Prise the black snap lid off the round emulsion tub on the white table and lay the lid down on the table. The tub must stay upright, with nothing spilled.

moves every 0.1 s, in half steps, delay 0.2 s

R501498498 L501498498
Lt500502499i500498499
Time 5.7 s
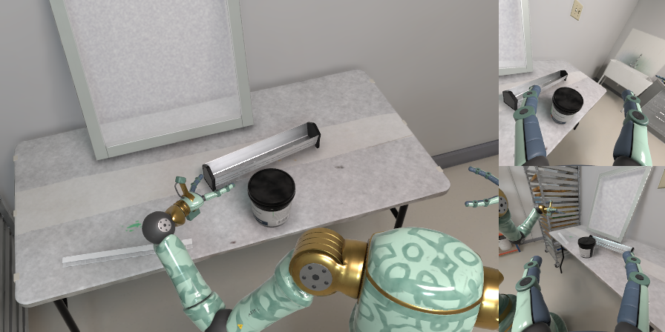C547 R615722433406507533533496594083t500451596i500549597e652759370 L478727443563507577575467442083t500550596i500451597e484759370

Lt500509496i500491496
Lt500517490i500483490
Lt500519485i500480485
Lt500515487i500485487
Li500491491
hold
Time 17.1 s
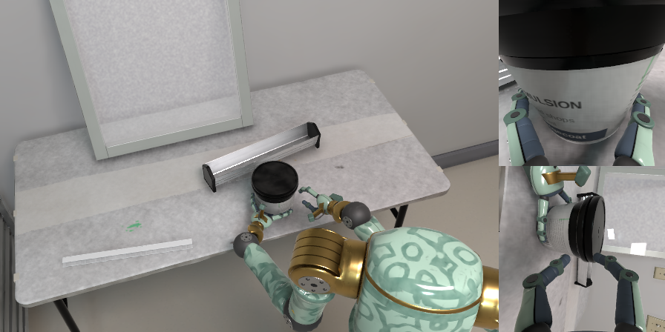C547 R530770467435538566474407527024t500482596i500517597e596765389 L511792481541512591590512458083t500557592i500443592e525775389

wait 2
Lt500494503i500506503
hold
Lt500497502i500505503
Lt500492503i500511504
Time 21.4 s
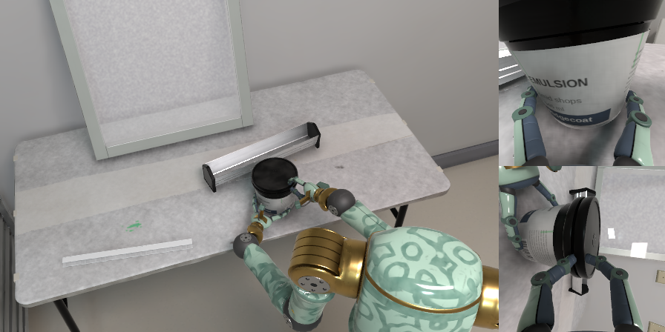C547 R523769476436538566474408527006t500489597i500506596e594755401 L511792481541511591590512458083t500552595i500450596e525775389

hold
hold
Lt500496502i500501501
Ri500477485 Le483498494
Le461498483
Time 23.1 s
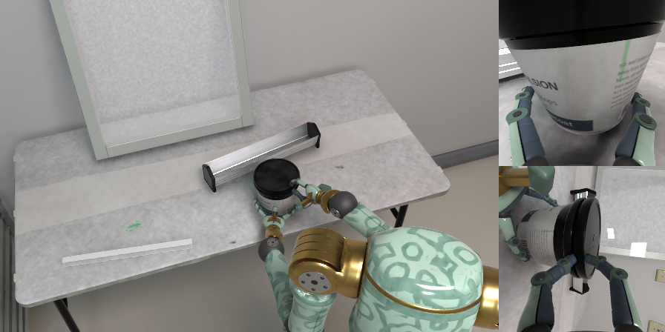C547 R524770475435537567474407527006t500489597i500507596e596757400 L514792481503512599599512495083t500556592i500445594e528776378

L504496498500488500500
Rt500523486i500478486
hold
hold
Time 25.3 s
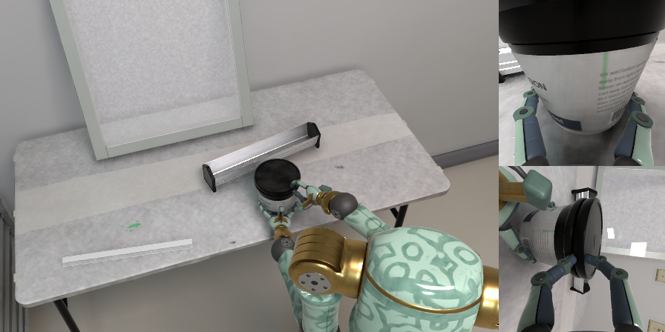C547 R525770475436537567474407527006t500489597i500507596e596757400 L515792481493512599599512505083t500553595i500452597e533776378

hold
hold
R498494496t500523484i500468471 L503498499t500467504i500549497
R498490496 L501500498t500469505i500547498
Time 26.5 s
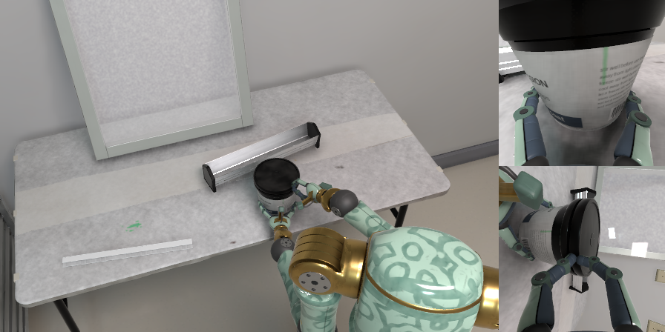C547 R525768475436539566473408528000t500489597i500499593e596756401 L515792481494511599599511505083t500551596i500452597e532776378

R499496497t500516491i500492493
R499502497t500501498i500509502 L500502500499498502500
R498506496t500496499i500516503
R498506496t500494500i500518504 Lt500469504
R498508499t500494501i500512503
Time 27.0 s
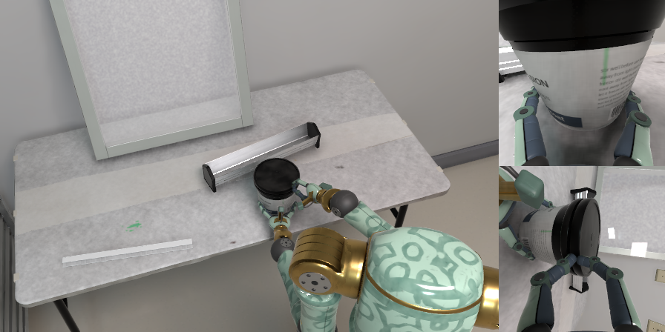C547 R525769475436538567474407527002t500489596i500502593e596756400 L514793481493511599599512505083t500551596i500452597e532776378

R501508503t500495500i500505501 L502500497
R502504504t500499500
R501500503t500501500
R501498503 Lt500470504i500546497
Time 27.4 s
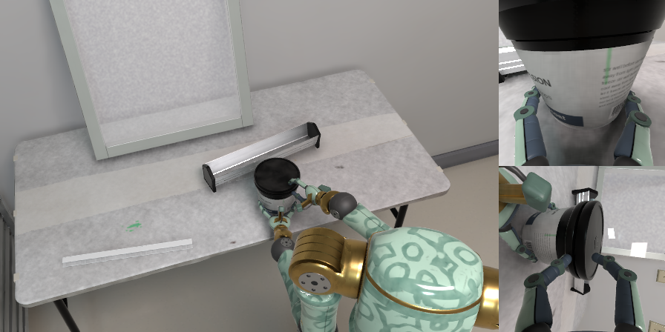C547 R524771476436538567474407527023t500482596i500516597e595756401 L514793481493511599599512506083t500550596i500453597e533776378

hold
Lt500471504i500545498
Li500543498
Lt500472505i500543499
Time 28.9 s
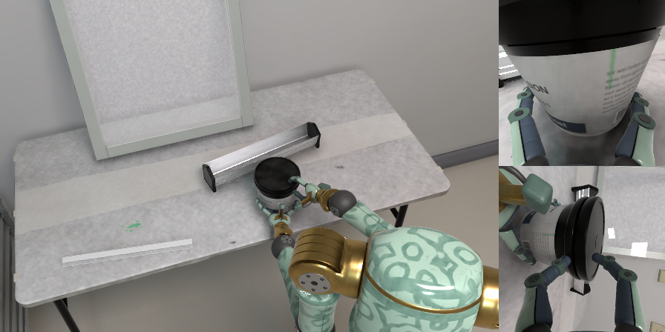C547 R524771477436538566474407527021t500484596i500516597e595755402 L514793484492511599598517506083t500556592i500446594e531776380

Lt500498501
hold
Rt500505500i500495500
Lt500498502
Rt500505500i500495500
Rt500505500i500495500
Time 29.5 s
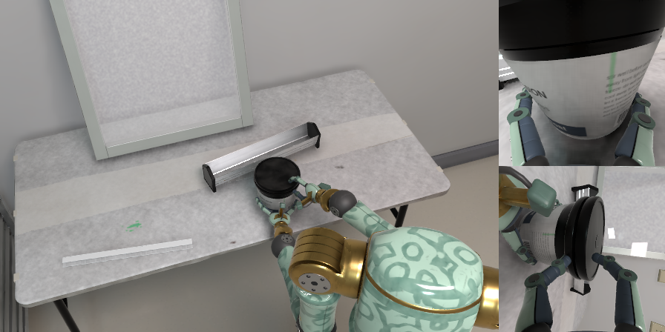C547 R524771477436538566474407527017t500486597i500514597e595755402 L514792484493511599598517505083t500556592i500446594e532776380

Rt500506500i500495500 Lt500498501
Rt500506500i500500499
Rt500507499i500500499
Rt500508497i500489496
Rt500517490i500473485 Lt500499500
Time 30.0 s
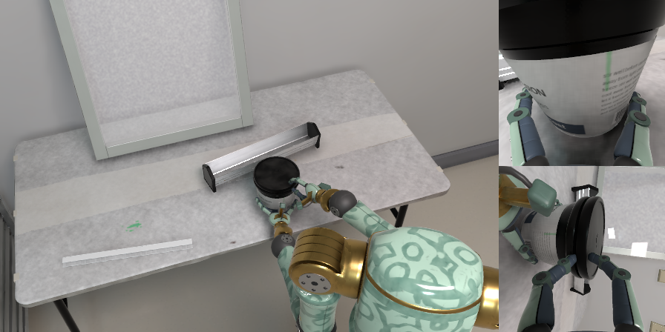C547 R524771477436538566474407527010t500491598i500512597e595755402 L514792484492511599598517506083t500554594i500446594e532776380

Rt500525481i500464471 Lt500500499
Rt500528478i500464468
Lt500501500
Rt500527479
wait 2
R501496498 Lt500493503i500505503
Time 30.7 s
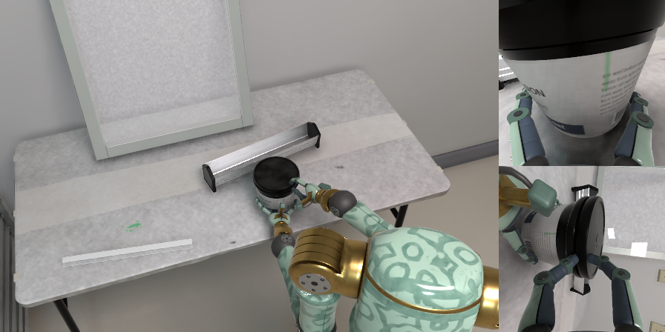C547 R524771477435538567474407527007t500492597i500509596e595755402 L514792484492511599598517506083t500555594i500446594e532776380

R501494498 L499498497t500492503
R501492498 L500498496t500496502i500506503
R499492497 L500498496t500489504i500515505
R500490496 L499498495t500470506i500544503
R500490493 L498498492t500452501i500566489
R500492488t500529478i500466470 L498498487t500448498i500570482
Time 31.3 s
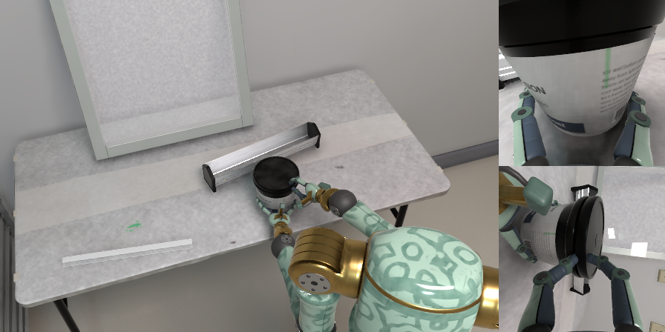C547 R524771477436538566474407527007t500491597i500508596e595755402 L514793483492511599598517506083t500553595i500448596e532776380

R499492483i500467472 L498498485t500445497i500570481
R497490477 L495496481t500447496i500568481
R496490476 L495496481t500448497i500565484
R496492479 L496498484t500450498i500563486
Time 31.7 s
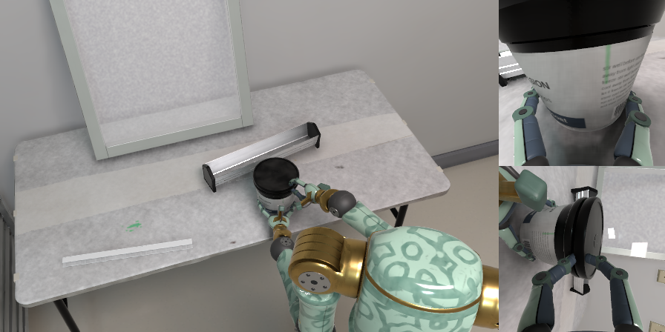C547 R524770475436538567474407527006t500490597i500507596e595756400 L514793481493511599598517505083t500551595i500453597e531776377

R499492483 L497498489t500451499i500561488
Lt500452499i500560489
Lt500454500i500559490
hold
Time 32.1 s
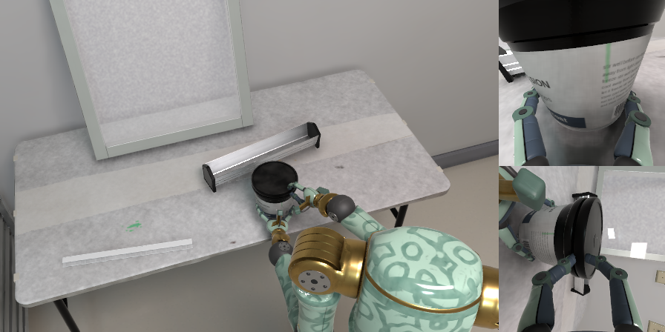C547 R523770472436538567474407527006t500490597i500507596e595758398 L513793478493511599599516505083t500551596i500453597e530776374

Li500558491
Lt500455500
R501488494 Li500557492
R500484496
R500482496 L499500502
R501482494t500530476i500470473 L499502502
R501480494i500471475 Lt500457501i500556493
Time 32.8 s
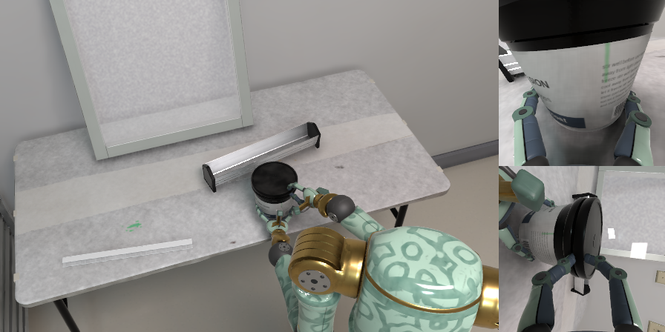C547 R522770473436538567474408528006t500489597i500505596e594758399 L513792478493511599599516505083t500551596i500452597e530776374

R502478497i500473477
Rt500533477i500471471 L501502503
Ri500474473 Lt500462501i500551495
R501486494i500475474 Lt500466503i500545499
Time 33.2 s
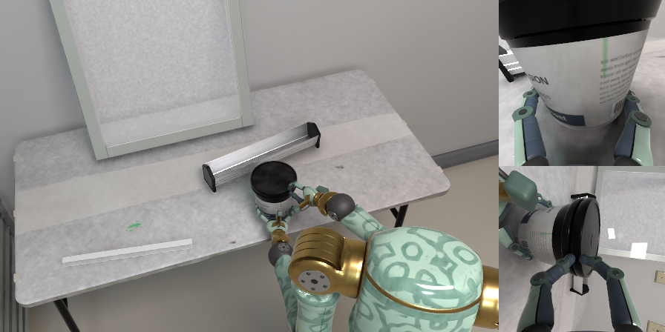C547 R523768473436538567474408528000t500489597i500500594e595757399 L513793478493511599599516505083t500549596i500453597e529776374

Ri500481480 Lt500470503i500540501
Rt500527480i500477477 Lt500473503i500536502
Rt500502501i500503504 Lt500475503i500534502
R501500498t500502501 Lt500476503i500534503
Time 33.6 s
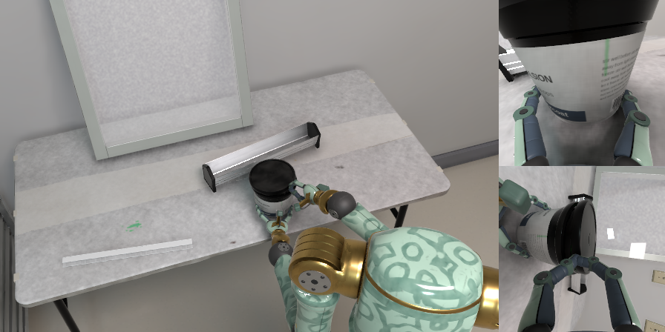C547 R522766472435538567474407527000t500494595i500499592e595757399 L513793478493511599598517505083t500548597i500452597e529776375

R501500498t500504500 Lt500476503i500537502
Rt500508497i500496499 Lt500476503i500538502
Rt500519489i500481487 Lt500475503i500539502
Rt500513493i500488493 Lt500474503i500541502
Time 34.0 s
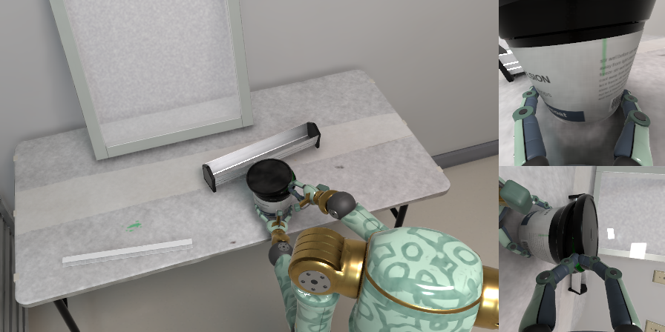C547 R522767472436538566474407527000t500493598i500501595e595757399 L512793478492511599598517506083t500547597i500451597e529776375

Rt500506497i500497499
Rt500505497i500498499 Lt500473503i500543501
R506498494t500504497i500499499 L500498496500500500500t500482503i500528504
R516496486498498496500t500494500i500509502 L499496486t500496501i500506502
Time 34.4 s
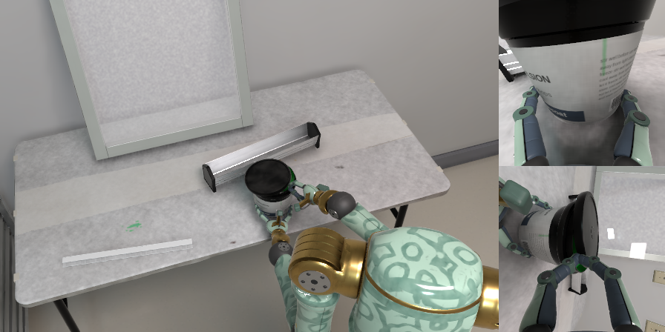C547 R522767472436538566474407527000t500494597i500500595e595757399 L512793478492511599598517506083t500547597i500451597e529776375

R526494476496496495500t500481501i500524503 L498494473501500503500t500502500i500498500
R540488473494496494500t500474500i500530502 L499490455500504507500t500504499i500496498
R550484472492496493500i500524500 L499486443500508512500t500507498
R558476477492496493500 L495476439499514518500i500497498
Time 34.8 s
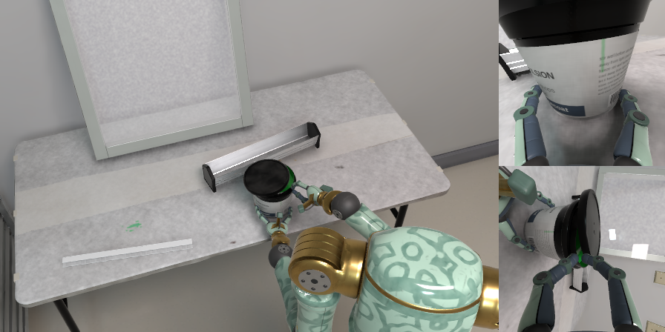C547 R527766469435541564471409529020t500483598i500514598e601760398 L512793474493511599598518505083t500547597i500452597e528775369

R560472483494496491500 L490466440499520525500
R556472489494496491500 L485458448501522529500t500501499
R545474495494496494500t500501500 L483454462502522532500t500500499
R534480497494496494500 L481460477502522532500e448482478
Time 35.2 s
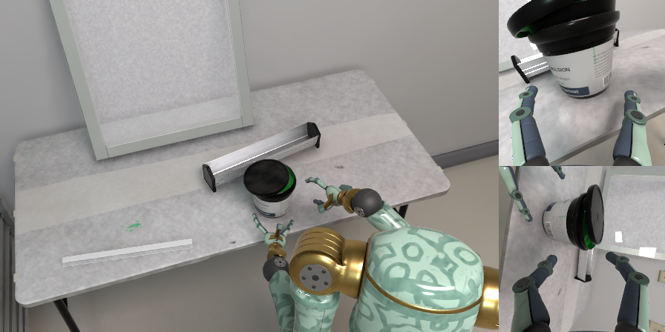C547 R539762465436548560465412533054t500467597i500532597e612760399 L511787462503512599594533494083t500553595i500448595e521772356

R524486498496498495500 L483470485503520525500e452486490
R513492498i500499500 L491484492503510514500e472492497
Le491498499
hold
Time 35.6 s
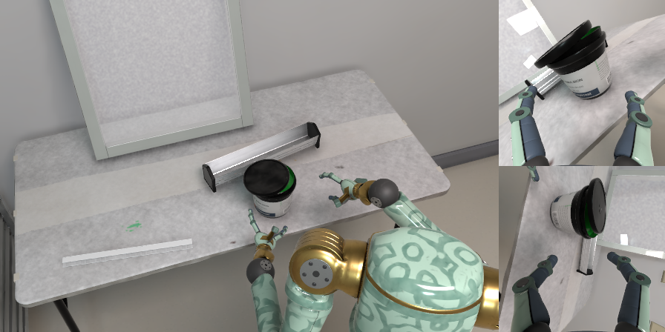C547 R545758465437553557461415535053t500468597i500532597e616758400 L507780457515512598584551481083t500552595i500448595e511769353

L501498498500500500500
hold
hold
hold
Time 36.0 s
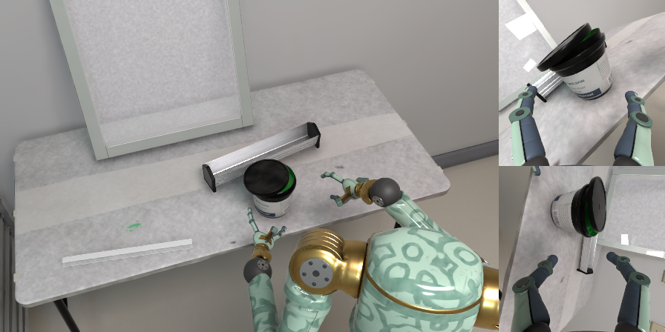C547 R545758465437553557461415535052t500468597i500532597e616758400 L507780457515511598583552481083t500553595i500448595e511769353

hold
L500498496
R501496498
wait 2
L496494500505508510500t500498501i500502501
L488488500509516520500t500488502i500512502
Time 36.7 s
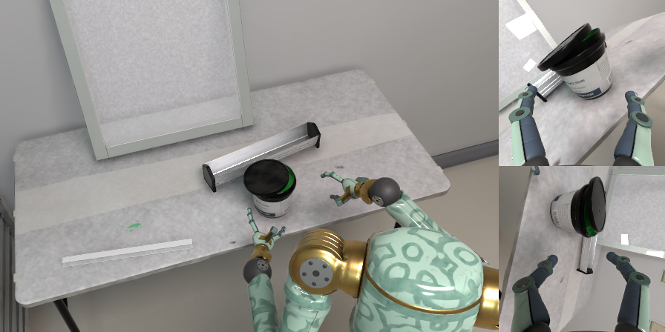C547 R545758465437553557461415535052t500468597i500532597e616758400 L507780457515511598583552481083t500553595i500448595e511769353

L484486500512518523500t500484502
L483484501513520524500i500512501
L482484503514520527500t500491500i500512500
L482484503514520527500i500511500
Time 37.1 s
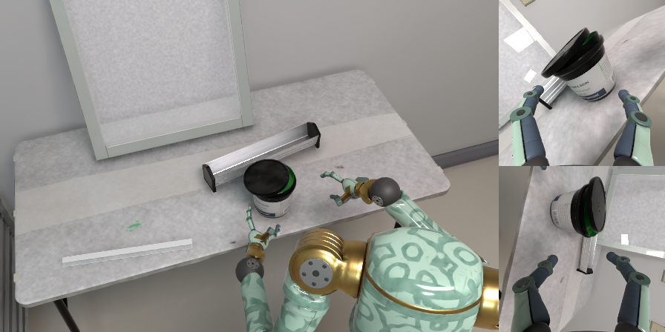C547 R545758465437553557461415535052t500468597i500532597e616758400 L504778457524507597573564477071t500540597i500458597e508769355

L484486504512518526500t500496500i500511500
L482488506513518524500t500496500i500511500
L482488510513520524500t500495500i500512500
L482488510512520526500t500493500i500505500
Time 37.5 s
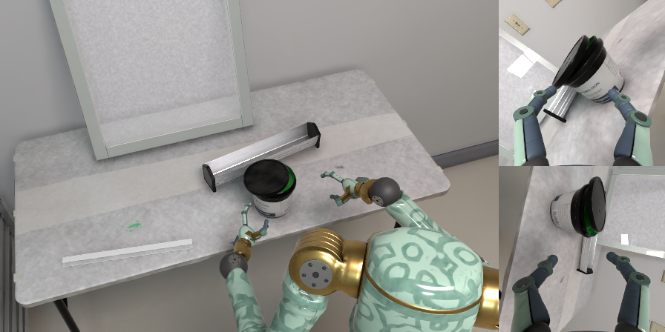C547 R545758465437553557461415535052t500468597i500532597e616758400 L500775459537504593555579474051t500533597i500471597e505769360

L482490510512520526500t500492500i500505500
L484490511512520526500t500492500i500504500
L483492513513518524500t500495500
L483492513513518524500i500501500
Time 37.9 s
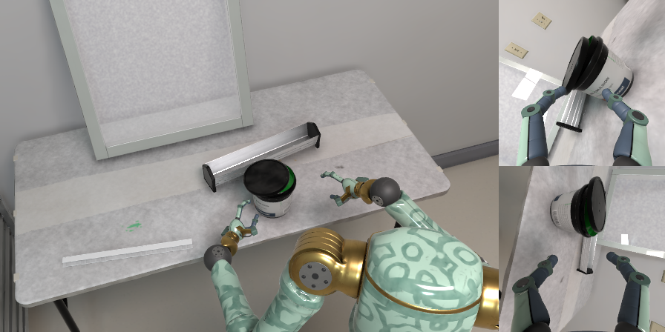C547 R545758465437553557461415535052t500468597i500532597e616758400 L496773461550504586535591476035t500525597i500479597e499768367

L483494513512520526500t500490498i500514496
L486494512512520526500t500497500i500501500
L488494512512518523500i500498500
L491496511511516521500
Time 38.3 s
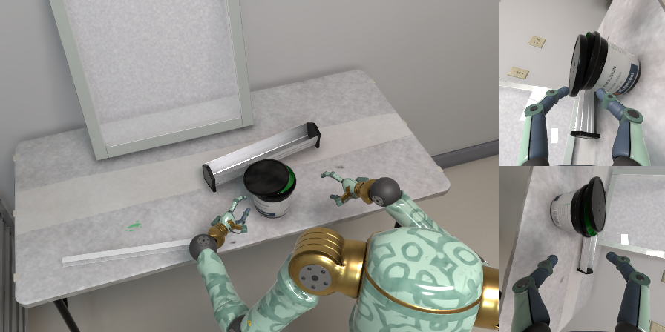C547 R545758465437553557461415535052t500468597i500532597e616758400 L493772464561507579513597481019t500517596i500487596e493766374

L494496506506510513500
hold
hold
hold
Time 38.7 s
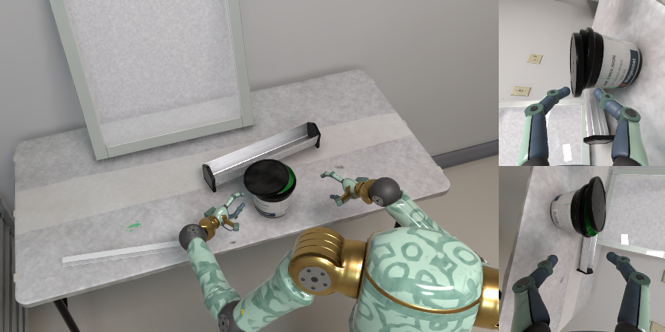C547 R545758465437553557461415535052t500468597i500532597e616758400 L491771466568510573499599487025t500518597i500482597e490764378

L514500511
L525500524
L526498527501500498500
L523498521
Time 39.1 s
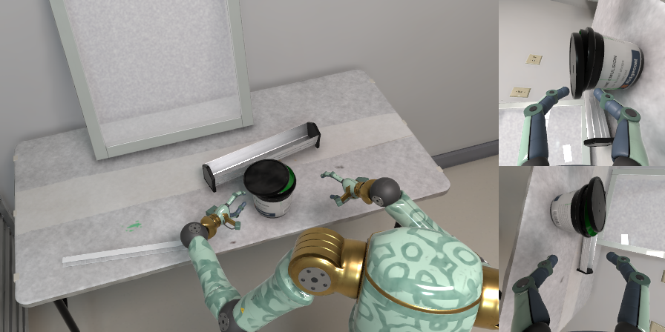C547 R545758465437553557461415535052t500468597i500532597e616758400 L493771469567510573500599486026t500518597i500482597e491765380

L517498515
L511496509
hold
hold
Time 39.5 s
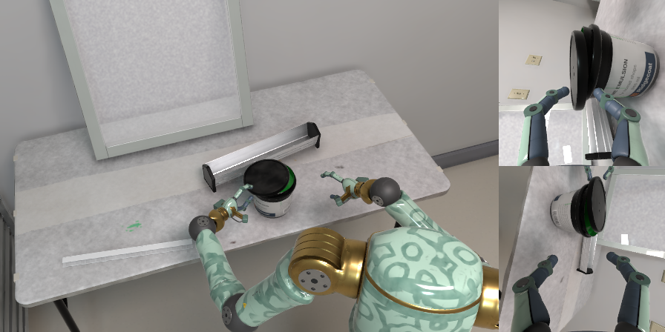C547 R545758465437553557461415535052t500468597i500532597e616758400 L497771473568510573500599487026t500518597i500482597e492765383

hold
Lt500494500i500505500
hold
Lt500494499
Lt500494499i500505500
Lt500494500i500505500
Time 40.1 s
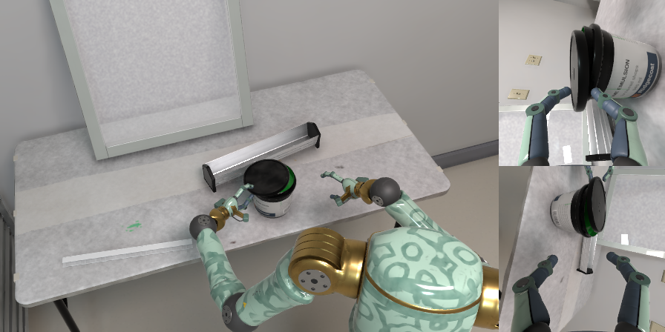C547 R545758465437553557461415535052t500468597i500532597e616758400 L497771473568510573500599487017t500513597i500485597e492765383

Li500505500
Lt500499500i500501500
Lt500494496i500511495
Lt500487492i500520489
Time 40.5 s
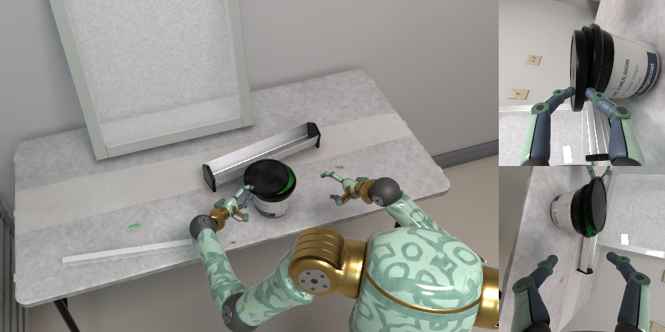C547 R545758465437553557461415535052t500468597i500532597e616758400 L497771473568510573500599487010t500509597i500488597e492765383

Lt500483490i500525485
L502496497
L502492497i500523487
L501484498
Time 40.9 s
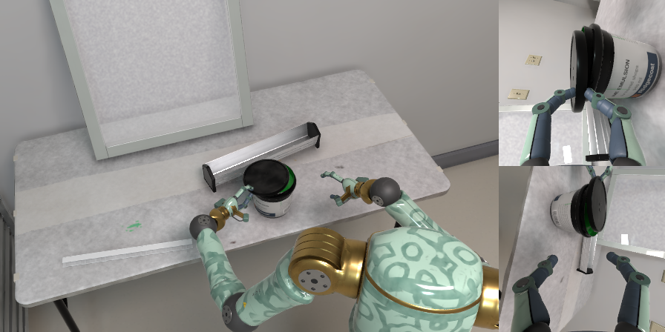C547 R545758465437553557461415535052t500468597i500532597e616758400 L497771473568509573500599487006t500508596i500491596e492765383

L501476498503500502500
L500470496506500506500
L500466496508498507500
L501466498508498507500
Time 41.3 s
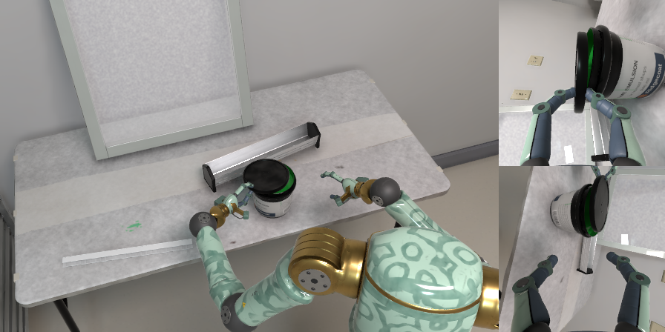C547 R545758465437553557461415535052t500468597i500532597e616758400 L497767473567509573498599489006t500507595i500490596e492765383

L503470499506500506500
L501478498504500505500
L501488498503500502500
L502496497
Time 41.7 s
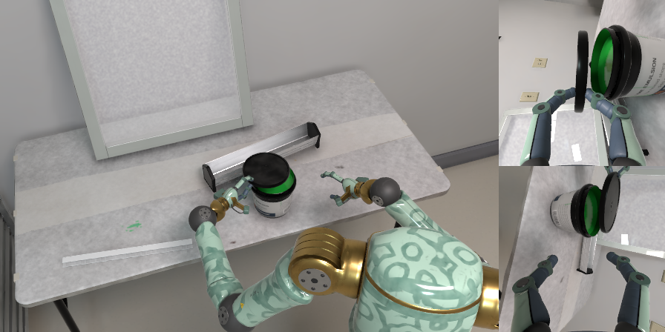C547 R545758465437553557461415535052t500468597i500532597e616758400 L497761473566509574494600493006t500507595i500490596e490764382

hold
hold
L492494490500490500500e496498484
L481492481500480500500
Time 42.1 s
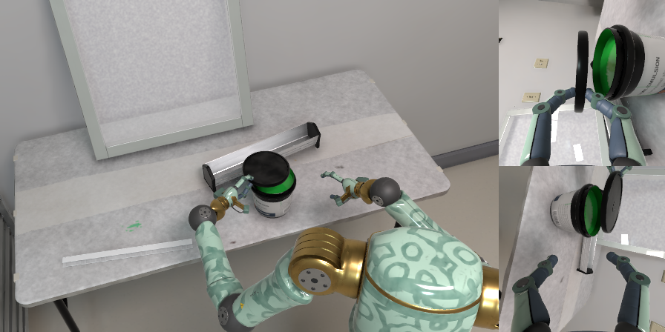C547 R545758465437553557461415535052t500468597i500532597e616758400 L497761473566509574494600494006t500507595i500490596e490764382

L467492473500474500500
L456494469500470500500
L444498466500468500500
L437502464500468500500
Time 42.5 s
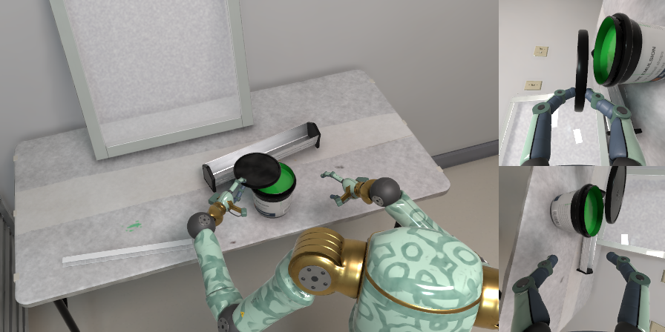C547 R545758465437553557461415535052t500468597i500532597e616758400 L490760469552509585495600492006t500507595i500490596e491764374

L439512465502468501500
L448526471502468501500
L461544479497470501500
L474558484496472500500
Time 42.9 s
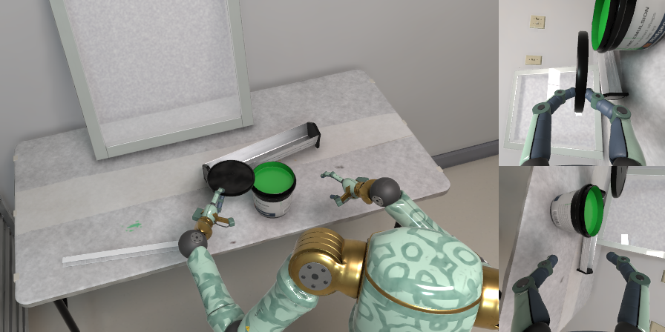C547 R545758465437553557461415535052t500468597i500532597e616758400 L476763462530509595497600492006t500507595i500490596e495766366

L488568488493478500500
L500572493489482503500
L503568495484488504500
L502560497479494504500
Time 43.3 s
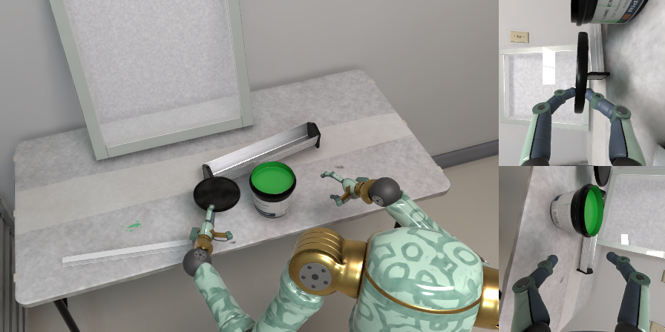C547 R545758465437553557461415535052t500468597i500532597e616758400 L472778460512515598498599486006t500507595i500490596e502769365

L501550494477498503500
L501538491476500502500
L502526489476500502500
L501518491480500502500e472484492
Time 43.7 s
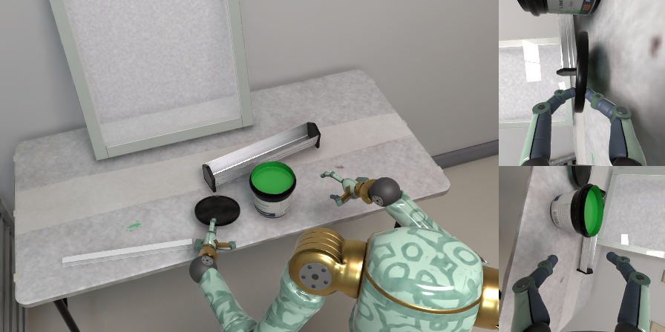C547 R545758465437553557461415535052t500468597i500532597e616758400 L473790459510531595497595469006t500507595i500490596e500768364

L500508496487500502500e480488497
hold
hold
hold
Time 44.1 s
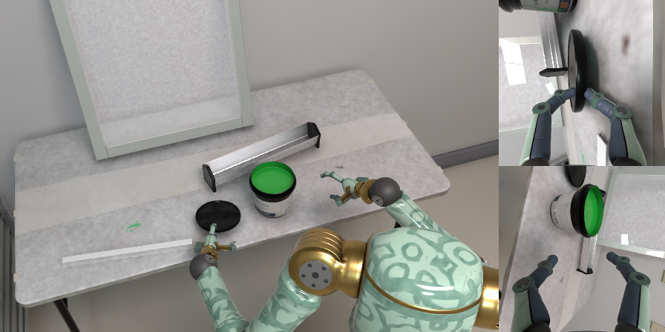C547 R545758465437553557461415535052t500468597i500532597e616758400 L472793458509541591496591459006t500507596i500490596e497766363

L502498501487500502500t500492496i500513495
L502498504476502502500t500499500i500501500
L501500505470500503500t500502500i500498500
L503500507470500503500t500503499i500496500
